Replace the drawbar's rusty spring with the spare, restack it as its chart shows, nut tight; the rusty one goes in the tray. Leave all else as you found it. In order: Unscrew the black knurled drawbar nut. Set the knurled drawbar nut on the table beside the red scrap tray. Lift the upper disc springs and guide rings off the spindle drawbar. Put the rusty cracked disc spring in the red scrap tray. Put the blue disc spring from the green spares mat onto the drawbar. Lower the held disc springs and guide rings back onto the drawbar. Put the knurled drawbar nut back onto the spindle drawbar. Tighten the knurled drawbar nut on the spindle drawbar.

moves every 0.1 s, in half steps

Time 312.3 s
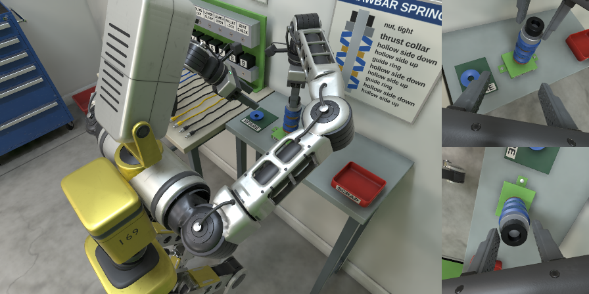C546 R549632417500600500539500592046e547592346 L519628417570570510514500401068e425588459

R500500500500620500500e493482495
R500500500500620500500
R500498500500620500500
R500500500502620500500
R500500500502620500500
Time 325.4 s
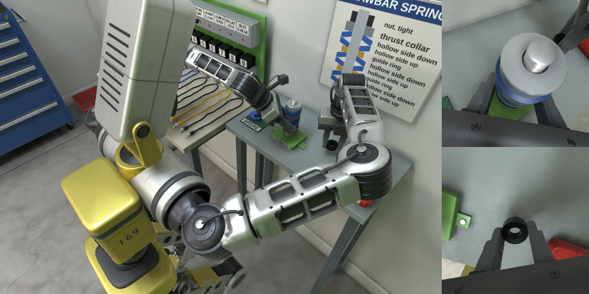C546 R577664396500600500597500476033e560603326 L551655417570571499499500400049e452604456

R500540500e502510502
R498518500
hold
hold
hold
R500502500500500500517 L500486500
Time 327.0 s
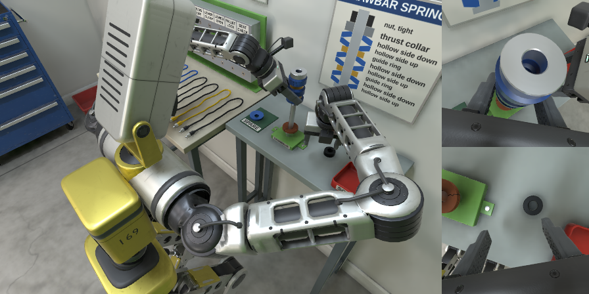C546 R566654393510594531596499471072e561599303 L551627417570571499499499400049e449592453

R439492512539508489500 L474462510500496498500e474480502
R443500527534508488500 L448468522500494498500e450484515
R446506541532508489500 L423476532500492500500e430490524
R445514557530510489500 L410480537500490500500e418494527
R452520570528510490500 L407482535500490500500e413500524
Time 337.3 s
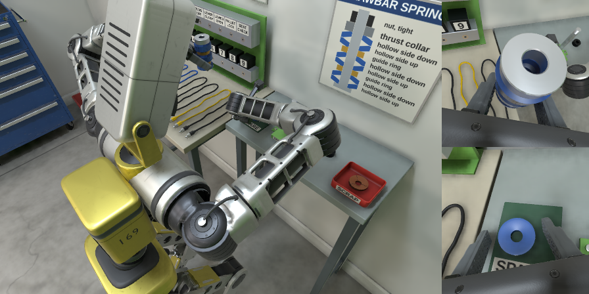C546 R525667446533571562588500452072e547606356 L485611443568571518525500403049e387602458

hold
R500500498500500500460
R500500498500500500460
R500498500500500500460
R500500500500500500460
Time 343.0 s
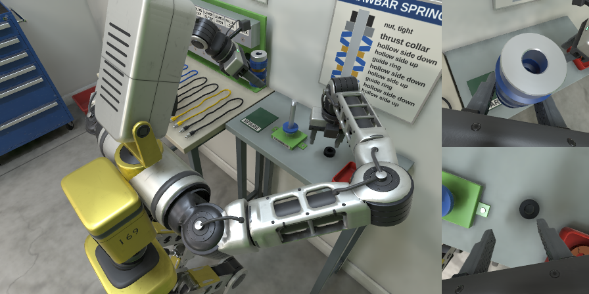C546 R571656395503599513597501475060e562601313 L527619426570572506509499400049e424589459

R553518515465496508500 L585510467502510498500e582496482
R531510509480498504500 L584508465502510498500e579500478
L580508466500510498500e576502475
R502500500500500498500 L569506470499508496500e565506477
L554508478499506496500e549508481
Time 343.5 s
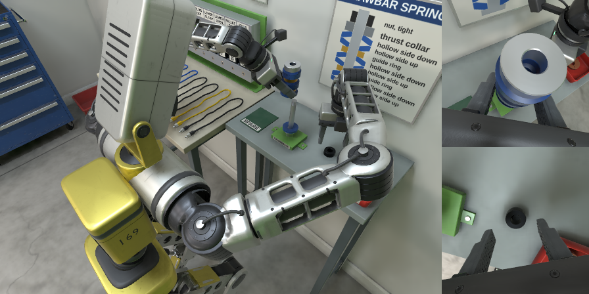C546 R577658397499600500597501477060e560602326 L548623418570571500500500400049e445590453

L532514487500504498500e528508490
L513518495e512508497
L502510500e502504502
Le498500502
hold
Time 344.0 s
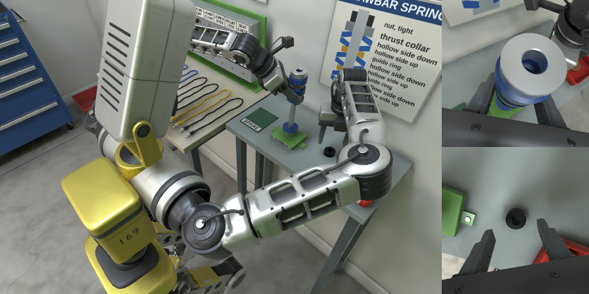C546 R577658397500600501597500477060e560602326 L551627417570571499499499400049e450591452

hold
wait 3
L498492498
hold
hold
hold
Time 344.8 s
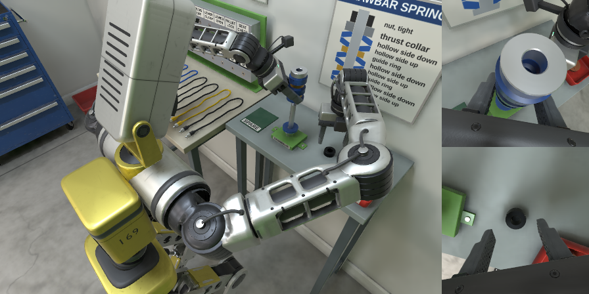C546 R577658397500600501597501477060e560602326 L551627417570571499499499400049e450591452

R500526498500500498493 L498500500502500498500
R500550500 L496506501
R500554500 L496512501502500498500
R500540500 L498516500
R498520498 L498526498
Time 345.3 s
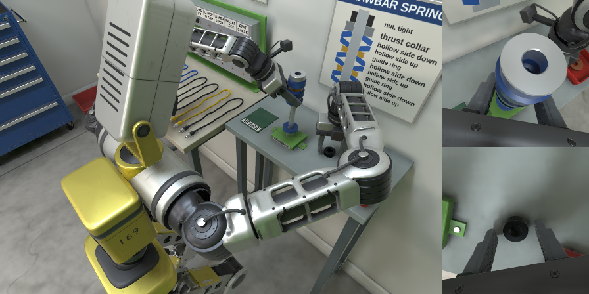C546 R577668397500600500597500477053e561606326 L551630417571571500499500400049e449592453

R500506500500500500460 L498538500
R500498500500500500460 L498546500
R498498500500500500490 L498546500e503518505
R498498500500500500490 L498548500e503518505
R500498500500500500490 L498548500e505520505
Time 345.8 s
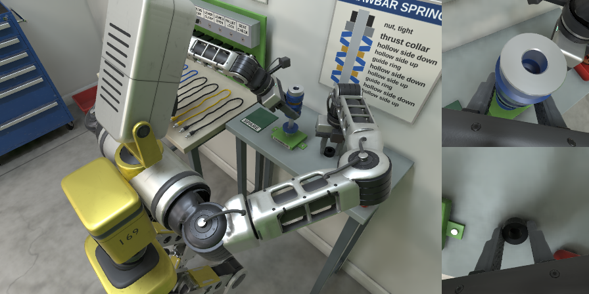C546 R577669397500600500597500477033e561607327 L551643417571571500499500400049e451598454

L498546500e505520505
L498542500e505520505
L498532500e505516503
L498522500e504512501
L498510500e500506502
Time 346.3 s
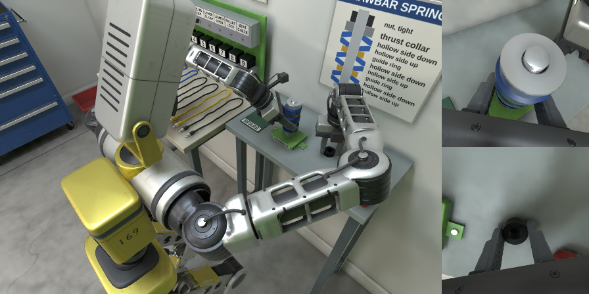C546 R577669397500600500597500477033e561607327 L551654417571571500499500400049e452603455

hold
hold
hold
L500498500500500500517
hold
hold
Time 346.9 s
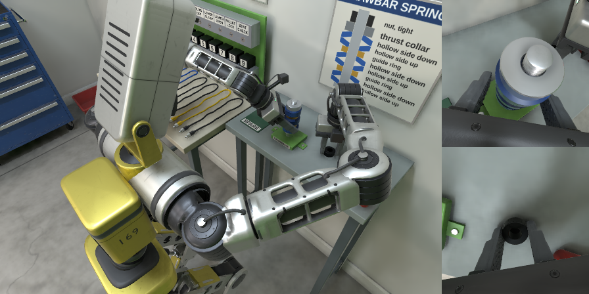C546 R577669397500600500597500477033e561607327 L551654417571570500499500400066e452603455

hold
R500482500500496500500 L484502500500500500500
R500450500500486500500 L459498501
R498418500500478500500 L435490502
R498398500500472500500 L418480502500498500500
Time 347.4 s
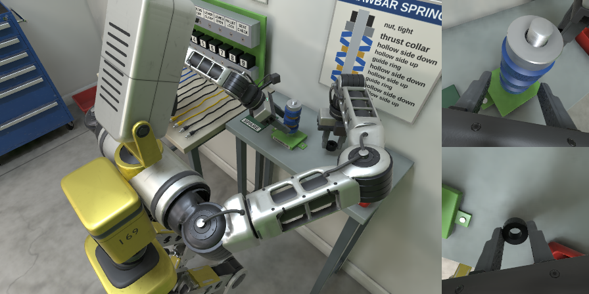C546 R577660397500600500599500485033e561603326 L543654417571570500499500400066e446602458

R500388500500468500500e481452508 L414466501500494500500
R500386500498468500500 L418452500500490500500
R496392501498462500500 L422442501500488502500e435462504
R491398506500452500500 L427438502498488502500e434458498
R480422513500438500500 L433442501498488500500
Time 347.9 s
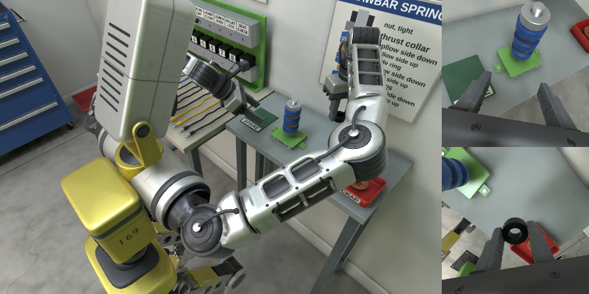C546 R576631397500600500598500520033e555592330 L522641417571570506508500400066e428594461

R470456521500422500500 L441450501500490500500
R463484529500412498500 L459466501500494502500
R461496529500408500500 L484484500
R460500530500408500500
R460502530500408500500 L500500500
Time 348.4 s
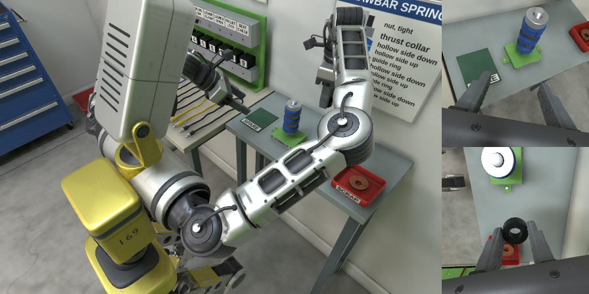C546 R567625404500600500554500584033e552591337 L513633418571570509512500401066e420591460

R458500530500408500500
R458500530500408500500
R460500530500406500500
R460500530500406500500e485498526
R460500530498410500500
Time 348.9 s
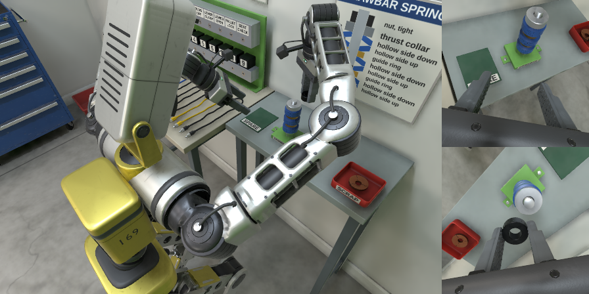C546 R556625412500600500472500596033e549592344 L513633418570570509512500401066e420591460

R461498527500416500500
R470508521500432500500
R482520512500458500500
R493522506500480500500
hold
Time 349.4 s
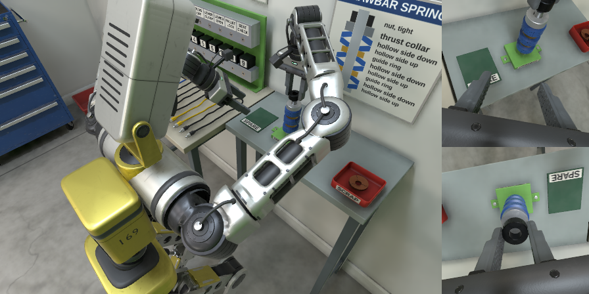C546 R549628417500600500428500570033e547594348 L513633418570570509512500401066e420591460

R500502500
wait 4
L502500500
hold
hold
hold
